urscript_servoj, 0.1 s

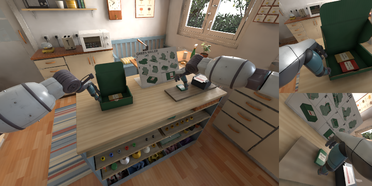R joints 97 70 -77 89 53 -57 24, 801 -589 72, 0 -31 -95, 100 -1 0, 101, tips 21 -3 153, 30 119 155, 6 119 155. L joints 93 39 -70 99 50 -64 74, 827 49 89, 0 -38 -92, -99 -10 4, 47, tips 22 -25 153, 31 -93 154, 6 -93 154. Torso joints 460. Base. Head -19 38. Camera 205 -28 552, 75 -26 -61, -33 -95 0
servoj([1.6894, 1.2137, -1.3487, 1.5491, 0.9217, -0.9902, 0.4187]) # right
rq_move(38) # right
set_thumb([0.021, -0.003, 0.153]) # right
set_index([0.030, 0.119, 0.155]) # right
set_middle([0.006, 0.119, 0.155]) # right
servoj([1.6153, 0.6756, -1.2263, 1.7193, 0.8723, -1.1214, 1.2835]) # left
rq_move(154) # left
set_thumb([0.022, -0.025, 0.153]) # left
set_index([0.031, -0.093, 0.154]) # left
set_middle([0.006, -0.093, 0.154]) # left
set_torso([0.460])
set_base([0.000, 0.000, 0.0000])
set_head([-0.3315, 0.6608])

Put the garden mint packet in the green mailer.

servoj([1.6623, 1.2062, -1.3516, 1.5246, 0.9060, -0.9559, 0.4271]) # right
set_thumb([0.021, -0.002, 0.153]) # right
set_index([0.030, 0.118, 0.155]) # right
servoj([1.6051, 0.6705, -1.2357, 1.7129, 0.8556, -1.1187, 1.2909]) # left
rq_move(150) # left
set_thumb([0.021, -0.023, 0.153]) # left
set_index([0.030, -0.093, 0.154]) # left
set_middle([0.006, -0.092, 0.154]) # left
set_torso([0.459])
set_base([0.000, 0.000, -0.0001])
set_head([-0.3303, 0.6610])
